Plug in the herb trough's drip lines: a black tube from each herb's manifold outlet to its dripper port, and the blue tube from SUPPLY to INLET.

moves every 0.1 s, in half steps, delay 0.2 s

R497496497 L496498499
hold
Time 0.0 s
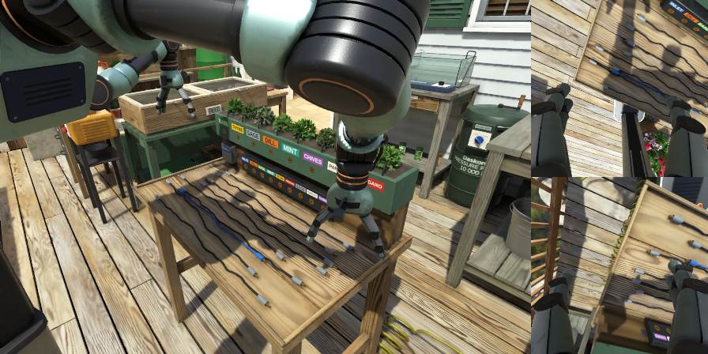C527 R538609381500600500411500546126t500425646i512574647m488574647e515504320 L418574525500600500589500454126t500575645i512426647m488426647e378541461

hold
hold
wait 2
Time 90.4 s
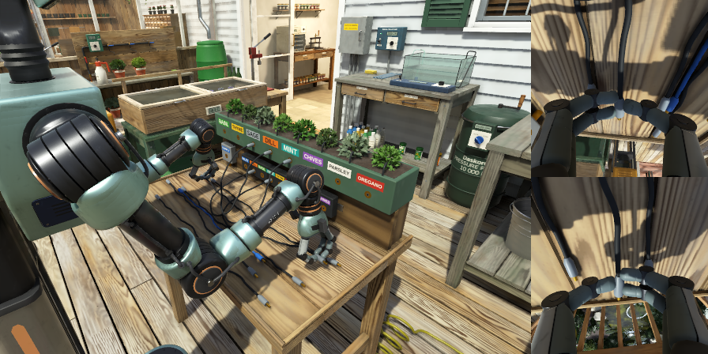C527 R530645409517598488578494563005t500487629i512509630m488510631e460613371 L433645530487596525422506437006t500512630i512491630m488489632e380615471

R489494488 L485494487501500498500
R475490478501500498500 L470490474503502497500
R457484464504500495500 L446482457507504492500
R441480453505498491500 L425474442510504488500
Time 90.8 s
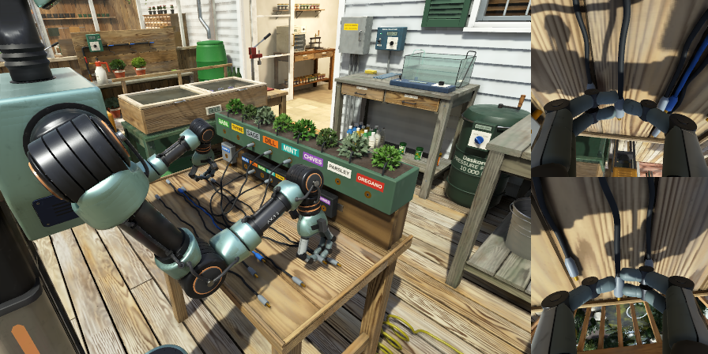C527 R530645408517598488578494563005t500487629i512509630m488510631e459614371 L432644529487596525422506437006t500512630i512491630m488489632e379615470

R431476446505498489500 L412470432510504486500
R429474445508498488500 L414468432510504486500t500479485i500516490m500520488
R431476446507498490500t500519487i500485491m500482489 L429466443508504488500t500477482i500518488m500521486
R434476447505498489500t500521484i500483489m500481487 L451458456508504488500t500476480i500520487m500523484
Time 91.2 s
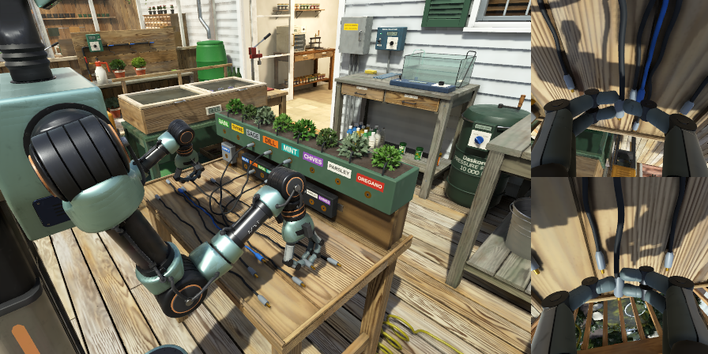C527 R519641400523597491577487563005t500487629i512509630m488510631e448619363 L419640518495595531421516440006t500512630i512491630m488489632e361619463

R450468458503498489500t500523482i500481488m500479486 L490444484512506487500
R470456476506496487500 L526430512517506484500t500477481i500519488m500522485
R498442499507496485500t500520485i500484490m500481488 L550420530520506483500t500479484i500516489m500520487
R521432519507498483500t500518488i500486492m500483490 L559418534521506485500t500481486i500515491m500518489
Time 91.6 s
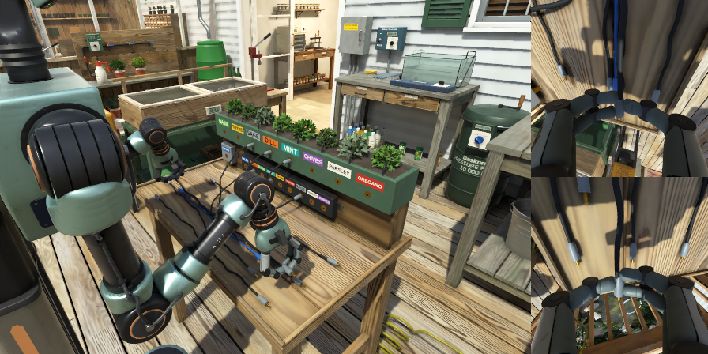C527 R506634389532595497574477564005t500488629i512508630m488510631e431621352 L410630510507591540421529446005t500512630i512491631m488489632e346618461

R533426529508498481500 L562416535520506487500
R534424531510498480500i500486491 L565418534519506491500
R535424529515496479500 L570432523514510496500
R533426529514496481500 L577452508508516502500
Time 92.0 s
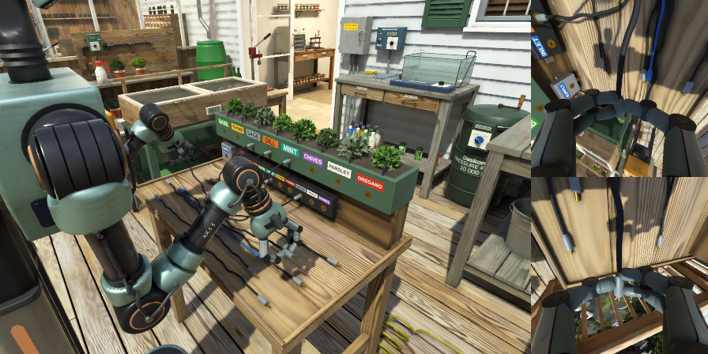C527 R510621393543590503569465564005t500487630i512509631m488510631e434620362 L423613518517584552423544454005t500512630i512491631m488489632e365619462

R536440527508494486500 L581474493500524508500
R538452532503490490500 L585488482495532511500
R544474534491486495500 L576498477493536508500
R545488537484482497500 L565498471493538502500
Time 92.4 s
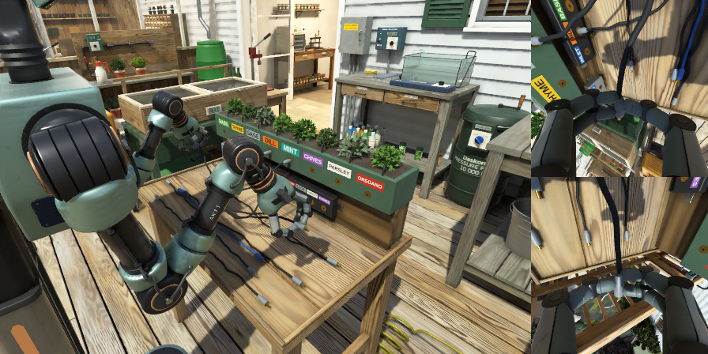C527 R518607400553584511562452563005t500488630i512509631m488510631e443618369 L439605519522583552416543466005t500512630i512491631m488489632e389616456

R545496537483478501500 L555498471492536498500
R546496535483474501500 L553498470492538498500
R540498527485474502500 L551500469492538498500
R534502521487472502500 L553500470492538498500
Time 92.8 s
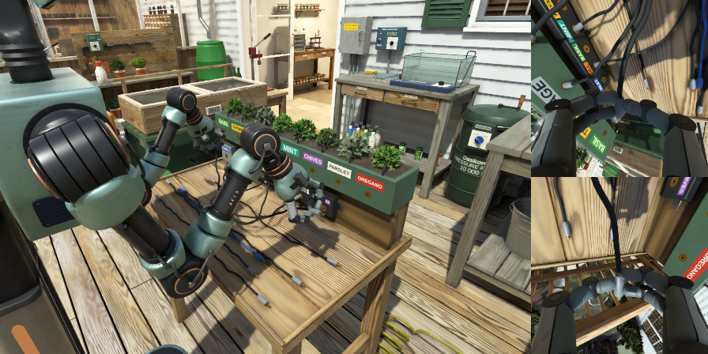C527 R527605407552585510552459575005t500488630i512509631m488510631e453614375 L453605514532586540409540487005t500512630i512491631m488489632e396613454

R525502516489472503500 L551498469492538498500
R521502513489472501500 L550498471494538498500
R517502513489470501500 L550498471496540501500
R519502514489470503500 L550498471496540501500
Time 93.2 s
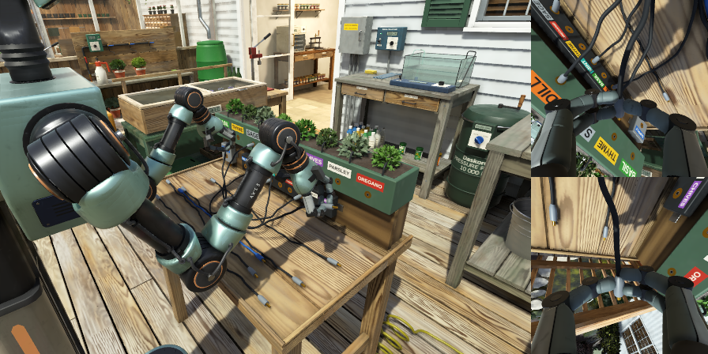C527 R534605412549586511538467586005t500488630i512509631m488510631e460612374 L463605508541587528409541507005t500512630i512491631m488489632e398612456

R519502512489472503500 L550498473496538501500
R520500510489472503500 L550498473498538501500
R517500511489470503500 L550498473499540502500
R517502511489470503500 L548498473500540500500
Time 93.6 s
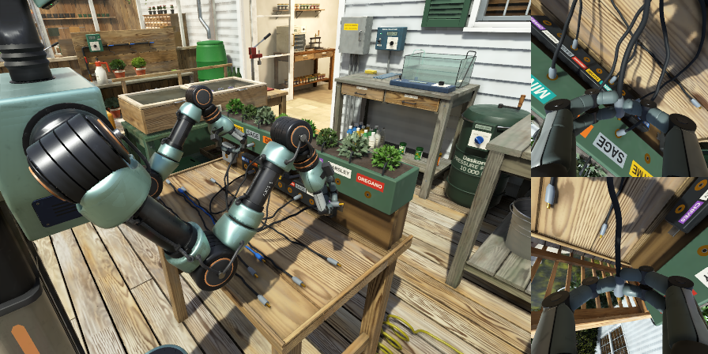C527 R538606415545588514520475595005t500488630i512509631m488510631e466610373 L474605503546588513414540530005t500512630i512491631m488489632e404609458

R517502511489472503500 L548498473498538499500
R519502512489472503500 L548498473498538501500
R519502512488472505500 L545498476499538502500
R519502512488470505500 L542502477502536501500
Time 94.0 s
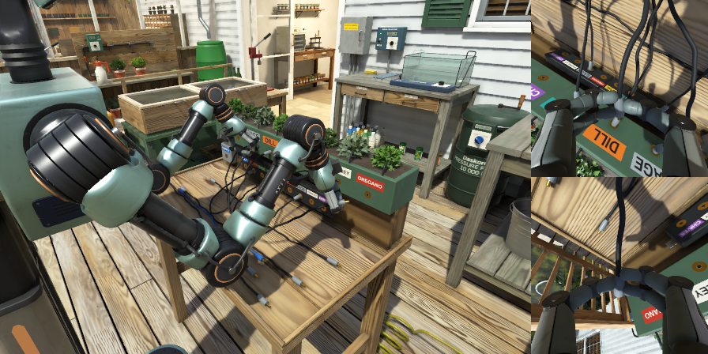C527 R542607417540590515500484599005t500488630i512509631m488510631e471607373 L485605497547588499425540553005t500512630i512491631m488489632e410604459

R517500511490470505500 L534516483502530501500
R517500511490472505500 L522532490500522500500
R517500511490472505500 L507552498500512500500
R517502511490472505500 L497568503
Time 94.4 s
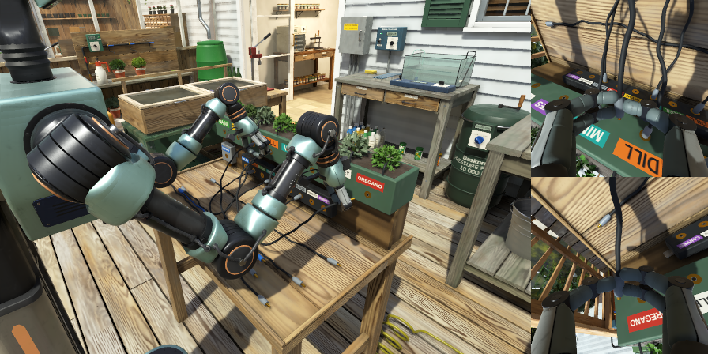C527 R547608420533593515478492597005t500488630i512509631m488510631e478602374 L494608492543589487441538571005t500512630i512491631m488489632e415599461

R517500511490472505500 L494576505
R517500511489472507500 L495576503
R517500511491472508500 L506570495497500497500
R517502511491472508500 L518562489494500492500
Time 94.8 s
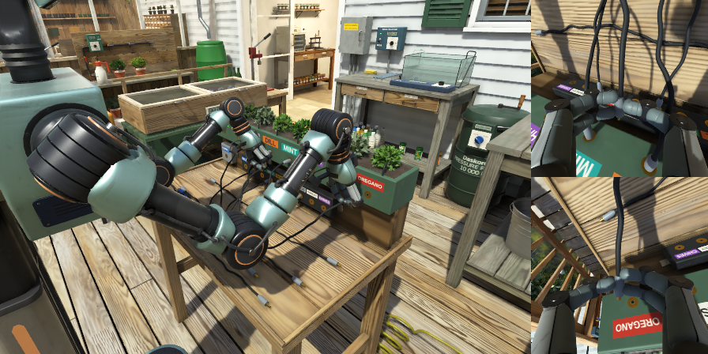C527 R551609423526596514459498591005t500488630i512509631m488510631e483597377 L495622492543589486444539573005t500512630i512491631m488489632e410604459

R517502513491472510500 L534554483489500488500
R515502513491474510500 L545546482487498488500
R517506513494478507500 L550542486490498491500
R517512511496482505500 L549538490496500493500
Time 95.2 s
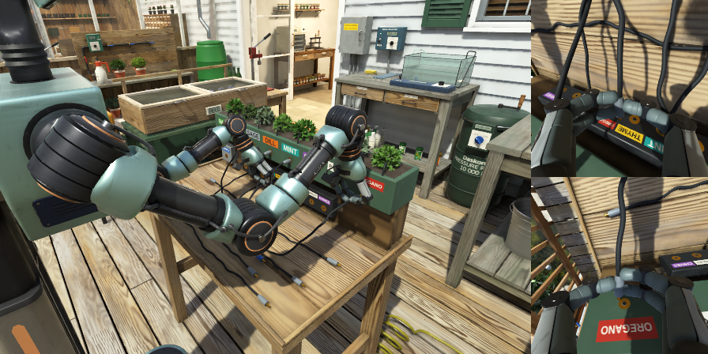C527 R554610425518598512444500583005t500488630i512509631m488510631e487592379 L499633490546587482446544572005t500512630i512491631m488489632e408606459

R514514510497490503500 L537528494
R508510507 L521518498
L509508498502500501500
hold
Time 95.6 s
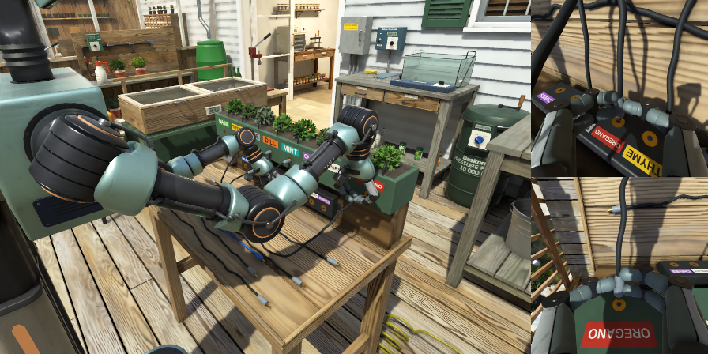C527 R558613428512599510434500575005t500488630i512509631m488510631e490587381 L509642488551584479448549570005t500512630i512491631m488489632e412602460

R498498499
Lt500479484i500516489m500520487
Lt500477482i500518488m500522486
R499498502 L500500500t500475479i500520486m500524484
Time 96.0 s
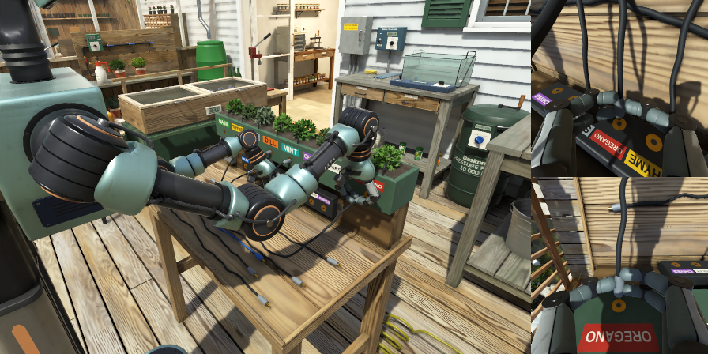C527 R558613428512599510434501575005t500488630i512509631m488510631e490587381 L510642488550584480447548570005t500512630i512491631m488489632e412602460

R505496506499500502500 L505498506499502502500
R511494512497500503500 L511498512500502506500
R515496513497500503500 L514498515t500476480i500519487m500523484
R515498513 L515500513t500479484i500516489m500520487
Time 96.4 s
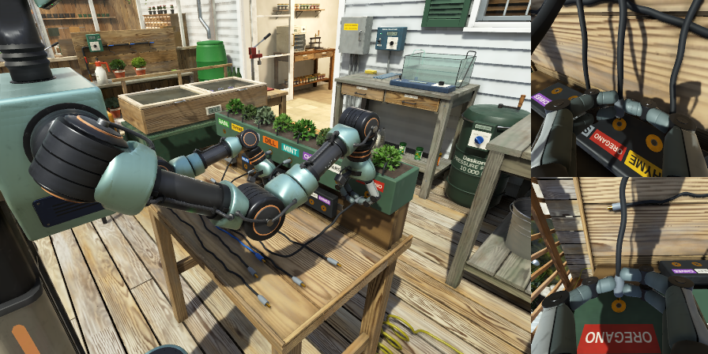C527 R559613429511599510434500575005t500488630i512509631m488510631e491584383 L511642489549585480447547570005t500512630i512491631m488489632e414600462

R512498510 L512498510t500481486i500515491m500518489
R510496509 L510496509t500479484i500517489m500520487
Rt500520485i500484489m500481488 Lt500477481i500518487m500522485
R508498509t500522483i500482488m500479487 L508498509t500475479i500520486m500524483
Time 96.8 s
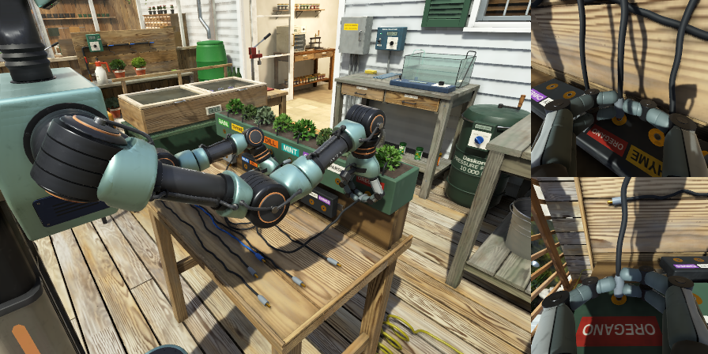C527 R562613431510599508434500575005t500488630i512509631m488510631e493581384 L513643491547586480446546570005t500512630i512491631m488489632e416597464

Rt500524481i500480487m500478485
hold
hold
R512498510502500499500i500480486 L513498512503500497500
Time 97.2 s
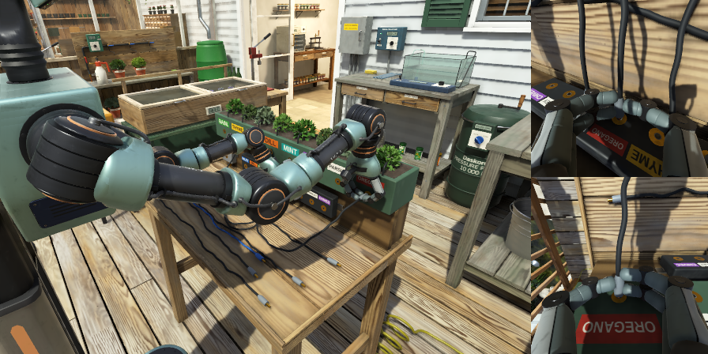C527 R562613431510599508434501575004t500488630i512508630m488510632e493579385 L513643491547586480446546570005t500512630i512491631m488489632e417596465

R518498516503500497500 L520500516504498495500
R523496520 L523500520
R528498525 L529498523
R525498522
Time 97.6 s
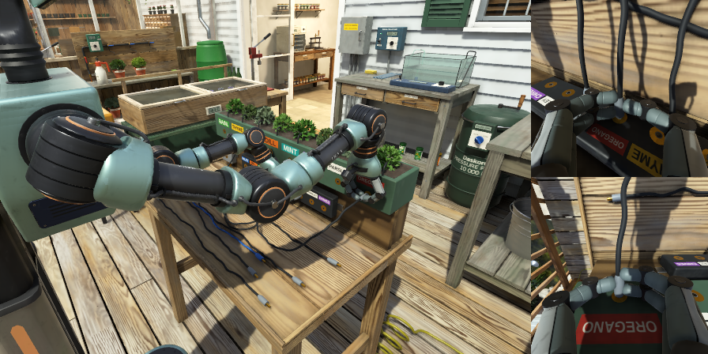C527 R563613431510599509434500575004t500488630i512508630m488510632e493578385 L514643492548586481446546571005t500512630i512491631m488489632e417596465

R517500513 L521498521
R505498506 L507500506
R494498498 L496500499
R493498496 L494500498
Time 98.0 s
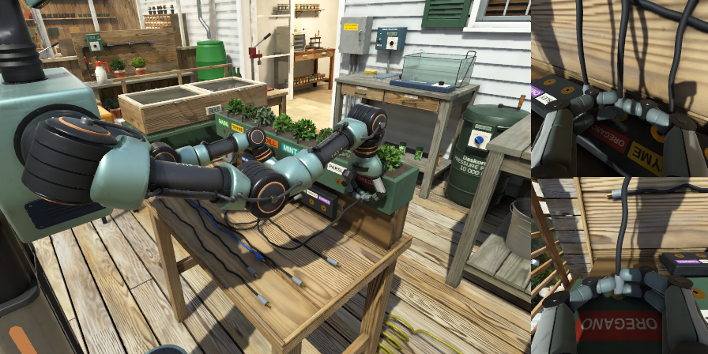C527 R564613432511599509434500575004t500488630i512508631m488510632e494577386 L515643492549585481446546570005t500512630i512491631m488489632e418595466

R494498498 L494500498
hold
hold
Lm500523484
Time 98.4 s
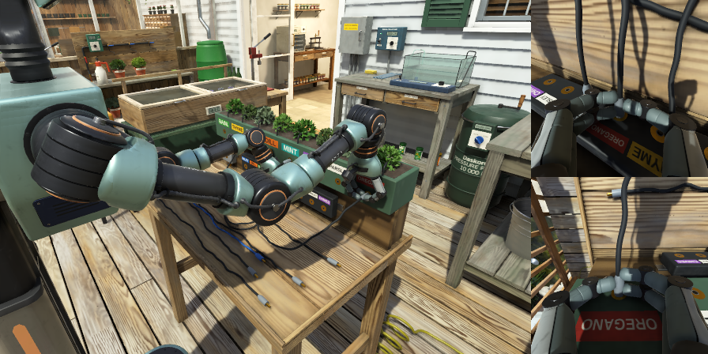C527 R564613432512599510434500575004t500488630i512508631m488510632e493580385 L515643492549585482446546571005t500512631i512491631m488489632e417597464

Rt500517487i500487491m500484489 Lt500482486i500513491m500516489
Rt500503495i500501497m500498496 Lt500497496i500500497m500502495
Rt500493500i500511500m500509499 Lt500507499i500490500m500492498
Rt500491500i500512500m500511499 Lt500510499i500489500m500490498
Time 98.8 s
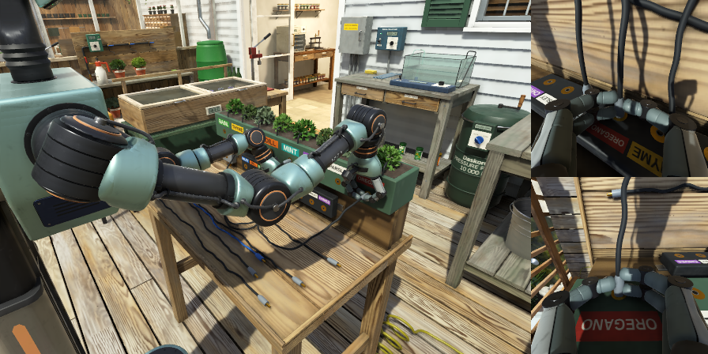C527 R563613432512599510434500575005t500488630i512508631m488510632e493580385 L515643492549585482446546571005t500512630i512491631m488489632e416597464

Rt500491501i500512501m500511500 Lt500510500i500489501m500490500
Ri500505500m500505500 Lt500508500i500495500m500495500
Rt500499500i500501500m500501500 Li500499500
Lm500501500
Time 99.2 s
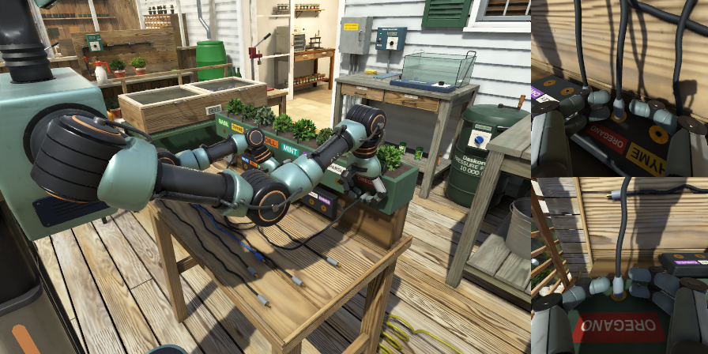C527 R563613432512599510434500575024t500479629i512520630m488520630e493580385 L514643492549585482446546571025t500522629i512480630m488480630e416597464

hold
Lt500499500
R496488499 L494490500t500498500
R495478496 L487482502t500497500
R493462494500504500500 L470472508t500497501
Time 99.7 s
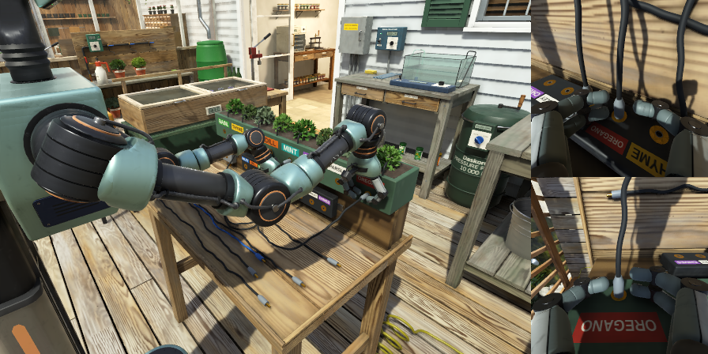C527 R563613432512599510434500575024t500479629i512520630m488520630e493580385 L515643492549585482446546571028t500525629i512480630m488480630e416597464

R488454490501510498500 L454464513
R483466489501520498500 L442456518t500498501
R477488485501530496500 L440450518
R477502485501536496500 L461436513
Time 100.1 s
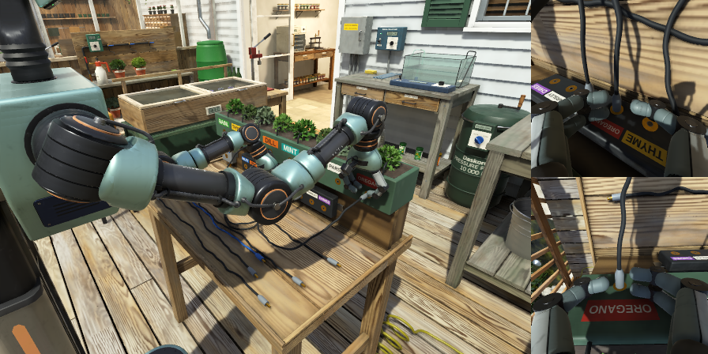C527 R562606430513599509437501578024t500479629i512520630m488520630e493580385 L508637494549585482446546570025t500522630i512480630m488480630e411602464

R478504483504538495500 L481418507
R480504484507536492500 L495408503
R479506481507536490500 L498402499t500501499
R479506481507536490500 L496406499
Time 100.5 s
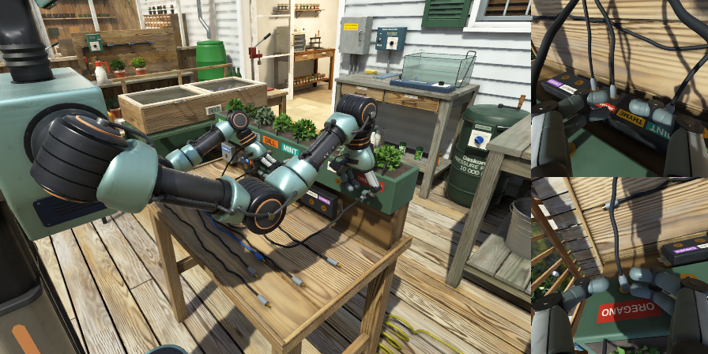C527 R559606428517598508456501590024t500479629i512520630m488520630e490585383 L502627496549585481446546570023t500521630i512480630m488480630e410602465

R478506483507538490500 L491408503499498502500
R477504485507538490500 L477430514501492504500
R477504485509536492500 L462452522500482506500
R477506485508536494500 L455486526500472508500
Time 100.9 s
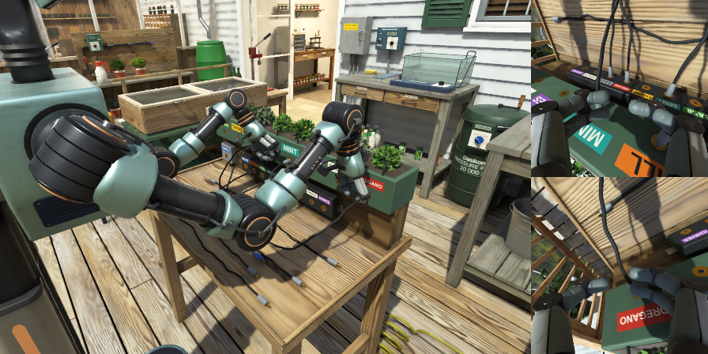C527 R555608424526596507480498598024t500479629i512520630m488520630e484593381 L501608496549585481446547570023t500520629i512480630m488480630e415597468

R479508481508538494500 L453500530499466510500
R479506481508538494500 L453510530498462512500
R480504484508536494500 L456508529499462510500
R480506484508536494500 L454510528499464510500
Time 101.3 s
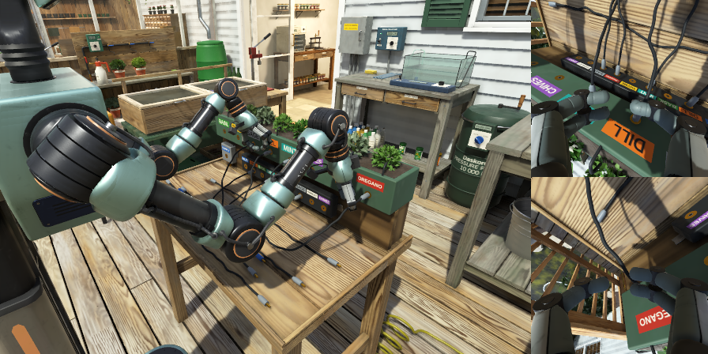C527 R551609420534594505510491599024t500479629i512520630m488520630e478600379 L492603503547588491430543557024t500521629i512480630m488480630e412599470

R478506483508536494500 L453510530500464508500
R478506483508536494500 L453510530502462507500
R478506483508538494500 L453510530503460505500
R479506481510538495500 L453508530503462503500
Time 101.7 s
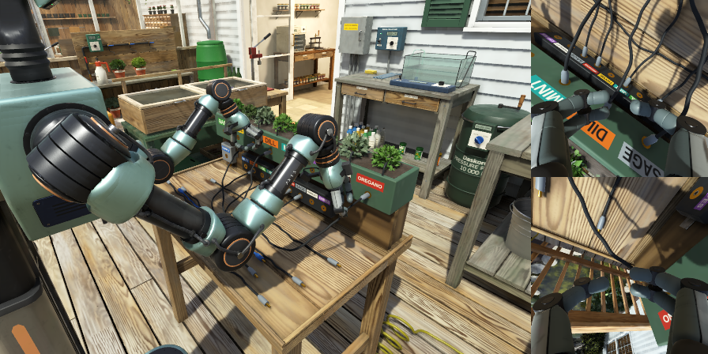C527 R547610417538593502532485594024t500479629i512520630m488520630e473603378 L484605508543591501416539538024t500522629i512480630m488480630e408601470

R480508482510536495500 L453510530502462501500
R486520483506532500500 L453510530502462501500
R494536484500528506500 L453510532501460502500
R509562484492520519500 L453510532501462502500
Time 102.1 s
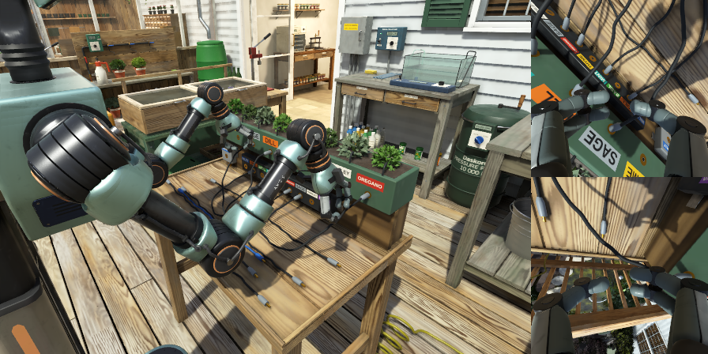C527 R544612414541591497554478581024t500479629i512520630m488520630e468607378 L474608515539591513408537515024t500522629i512480630m488480630e403605470

R519582485488514526500 L453510532502462501500
R526594483489508522500 L451512531502462501500
R524594484493504515500 L451514531501462502500
R517578484 L451528531498462506500
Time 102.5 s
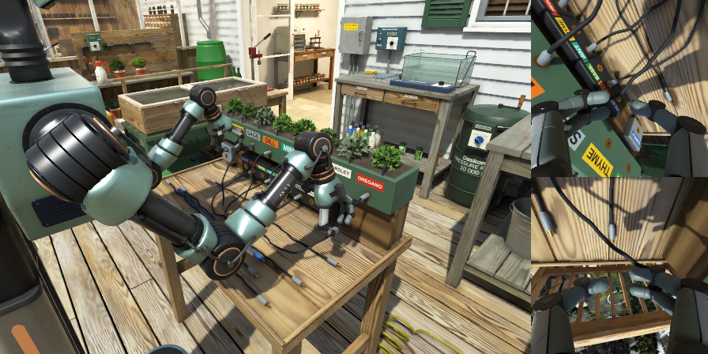C527 R545624410530595488568487572024t500479629i512520630m488520630e470606376 L465610522533591524407536489024t500522629i512480630m488480630e397608472

R512556489 L455542532495462509500
R506528493 L457552531492464512500
L460554530490466514500
L460556530490466514500
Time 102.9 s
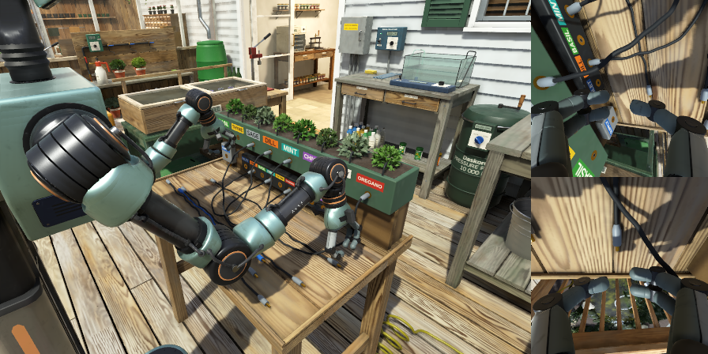C527 R549640408524596485570494571024t500479629i512520630m488520630e472607372 L455616528522593530412532464024t500522629i512480630m488480630e390610475

Ri500500501 L460554528492466514500
L463556526489468516500
L470558524489472517500
Ri500499500 L479560521489482516500
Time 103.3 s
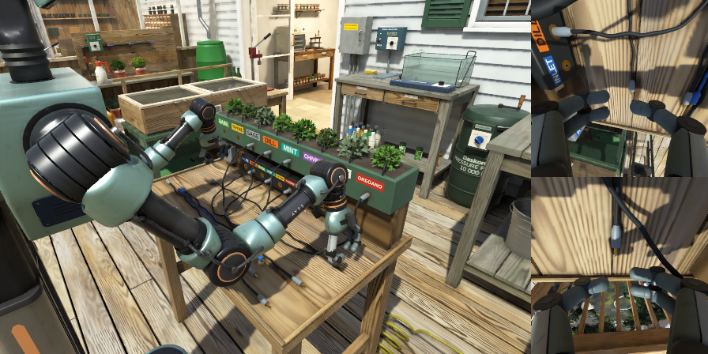C527 R549641408524596485570494571025t500479629i512520631m488520630e472607372 L445629535503596527423519439024t500522629i512480630m488480630e386610479

L490556514492492512500
L496534505
L498512499498500501500
hold
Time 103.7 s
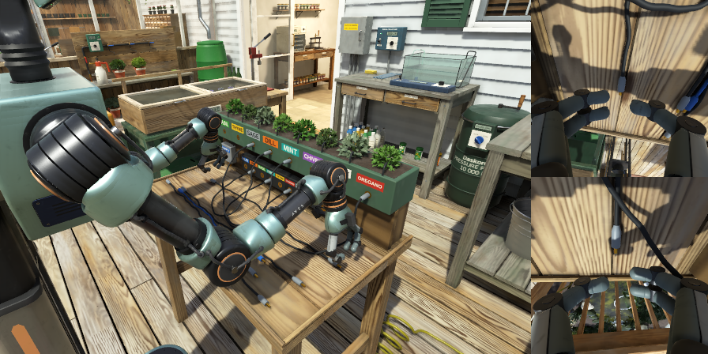C527 R549641408524596485570494571025t500479629i512520631m488520630e472607372 L441640539492598519429508430024t500522629i512480630m488480630e387608481

Ri500499499
hold
hold
R499520498499512502500 L500512500500502500500
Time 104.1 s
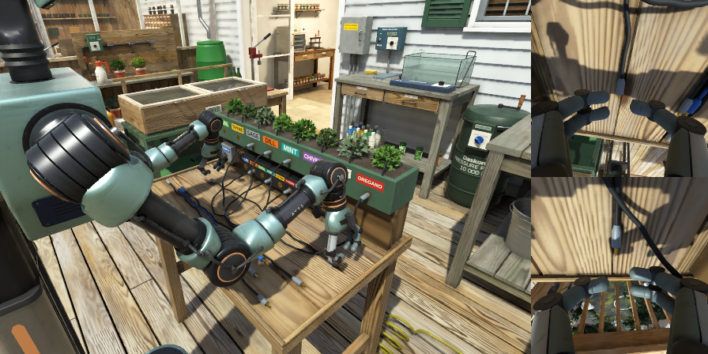C527 R549641408524596485570494571024t500479629i512520631m488520630e472607372 L441642539491598518429506430024t500522629i512480630m488480630e387608481

R497540495499522502500 L500526500502504501500
R497556495499520502500 L500538500500504500500
R496556499500512500500 L500538500500504500500
R488542511 L500534500
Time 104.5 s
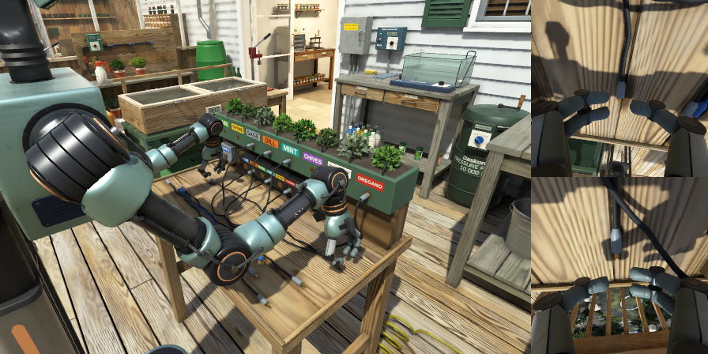C527 R549648407522596482577494564024t500479629i512520630m488520630e472607372 L442647539491598519427507431024t500522629i512480630m488480630e386609480

R478520525 L499528498
R471504535 L498520499
R468500536 L498516499
R478502525 L498510499
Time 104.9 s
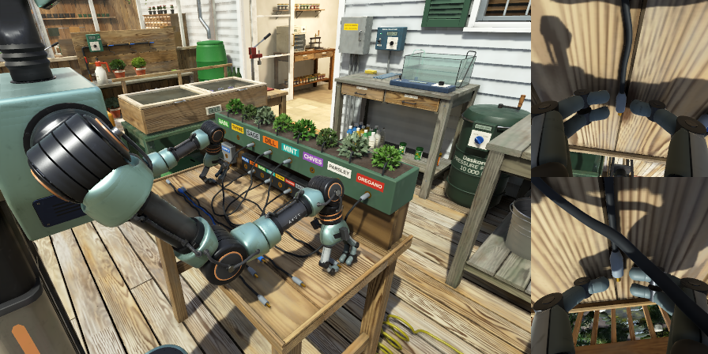C527 R546654410521596482578494562024t500479629i512520630m488520630e470608374 L442653539491598519427506432024t500522629i512480630m488480630e386609479

R488506511 L499508498
Ri500501500 L499504498
R496502501i500501501
hold
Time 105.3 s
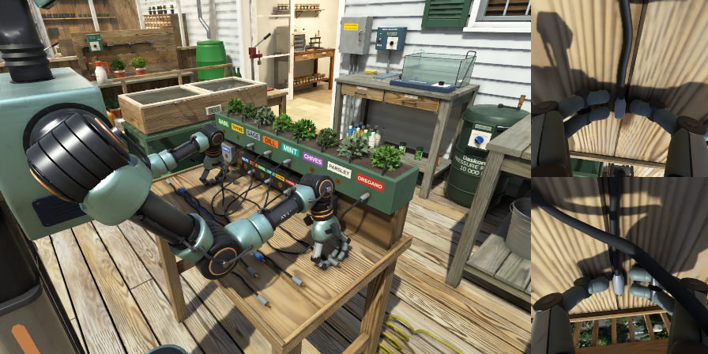C527 R542655415522596482578494562024t500479629i512519630m488520630e467608378 L442655540491598519427506432024t500521629i512480630m488480630e386610479

R498502499
Rt500504500i500497501m500496500 Lt500496501i500504501m500504501
Rt500505500i500496501m500495500 Lt500495501
Lm500505500
Rt500503500i500496501m500495500 Lt500496500i500505500m500505500
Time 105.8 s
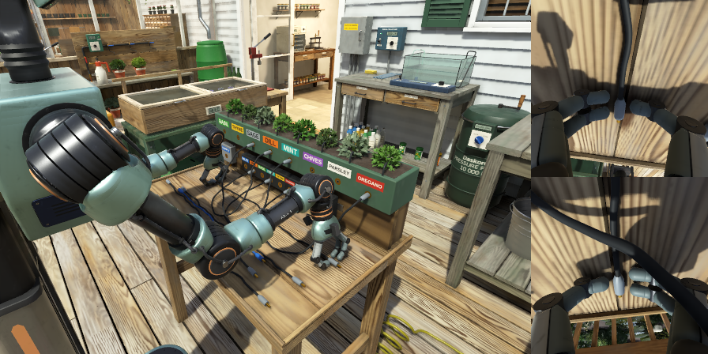C527 R542655415522596482578494562021t500480629i512519630m488519630e466608378 L442655539491598519427506432021t500520629i512481630m488482631e386610479

Rt500503500i500496501m500495500 Lt500497500i500505500m500505500
Rt500503500i500496501 Lt500497500i500505500m500505500
Rt500503500i500496501m500495500 Lt500497500i500504501m500505500
Rt500499500i500496501m500498500 Lt500502500i500504501m500500499
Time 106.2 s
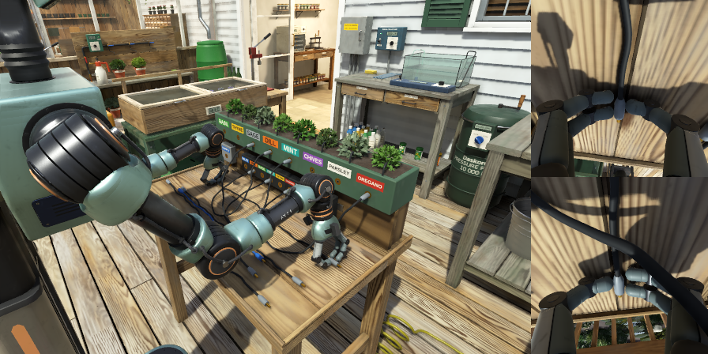C527 R542655415522596482578494562013t500484630i512515630m488514630e466608378 L442655539491598519427506432012t500516630i512486630m488487631e386610479

Ri500496501m500501500 Li500505500
Ri500496501m500501500 Li500505500m500499499
Ri500499501 Lt500490494i500506496m500508496
Rt500510494i500495497m500492496 Lt500481488i500511492m500515492
